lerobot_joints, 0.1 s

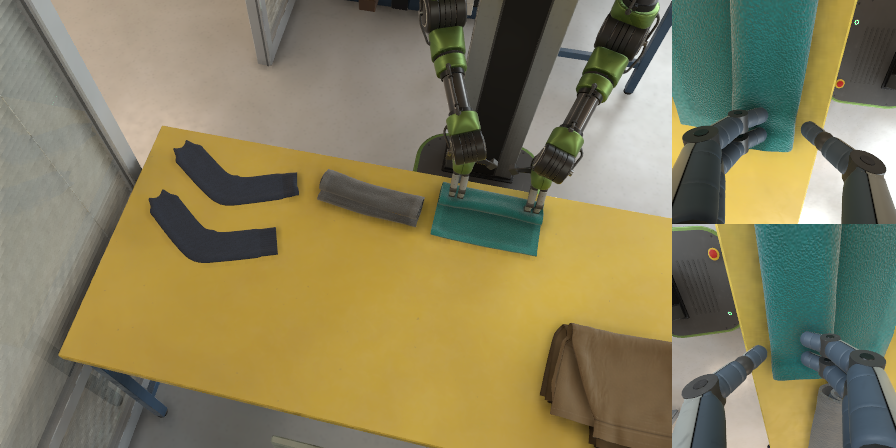R joints -22 -1 75 12 -104 22, 368 -87 833, 14 0 -99, 99 0 14, 34, tips 0 -26 145, 12 25 146, -12 25 147. L joints -18 -1 76 10 -105 19, 371 112 833, 14 0 -99, -99 0 -14, 34, tips 0 26 145, 12 -25 146, -12 -25 147. Torso joints 828. Base. Camera 1324 -147 2328, -45 -14 -88, -23 97 -3
{"right_j1.pos": -22.3, "right_j2.pos": -0.8, "right_j3.pos": 74.8, "right_j4.pos": 12.1, "right_j5.pos": -103.5, "right_j6.pos": 22.2, "right_grip.pos": 27, "right_thumb_x.pos": 0.0, "right_thumb_y.pos": -26.2, "right_thumb_z.pos": 145.3, "right_index_x.pos": 11.5, "right_index_y.pos": 25.1, "right_index_z.pos": 146.3, "right_middle_x.pos": -11.5, "right_middle_y.pos": 24.7, "right_middle_z.pos": 146.8, "left_j1.pos": -18.4, "left_j2.pos": -1.4, "left_j3.pos": 75.6, "left_j4.pos": 9.9, "left_j5.pos": -104.6, "left_j6.pos": 18.5, "left_grip.pos": 27, "left_thumb_x.pos": 0.0, "left_thumb_y.pos": 26.4, "left_thumb_z.pos": 145.4, "left_index_x.pos": 11.5, "left_index_y.pos": -24.7, "left_index_z.pos": 146.3, "left_middle_x.pos": -11.5, "left_middle_y.pos": -25.1, "left_middle_z.pos": 146.6, "t1.pos": 828.4, "forward.pos": 0.0, "left.pos": 0.0, "turn_left.pos": 0.0}

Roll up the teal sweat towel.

{"right_j1.pos": -22.3, "right_j2.pos": -0.7, "right_j3.pos": 74.4, "right_j4.pos": 12.1, "right_j5.pos": -103.3, "right_j6.pos": 22.1, "right_grip.pos": 27, "right_thumb_x.pos": 0.0, "right_thumb_y.pos": -26.3, "right_thumb_z.pos": 145.3, "right_index_x.pos": 11.5, "right_index_y.pos": 25.2, "right_index_z.pos": 146.3, "right_middle_x.pos": -11.5, "right_middle_y.pos": 24.9, "right_middle_z.pos": 146.9, "left_j1.pos": -18.4, "left_j2.pos": -1.3, "left_j3.pos": 75.1, "left_j4.pos": 9.9, "left_j5.pos": -104.2, "left_j6.pos": 18.5, "left_grip.pos": 27, "left_thumb_x.pos": 0.0, "left_thumb_y.pos": 26.5, "left_thumb_z.pos": 145.4, "left_index_x.pos": 11.5, "left_index_y.pos": -24.7, "left_index_z.pos": 146.2, "left_middle_x.pos": -11.5, "left_middle_y.pos": -24.7, "left_middle_z.pos": 146.5, "t1.pos": 828.4, "forward.pos": 0.1, "left.pos": -0.2, "turn_left.pos": 0.0}
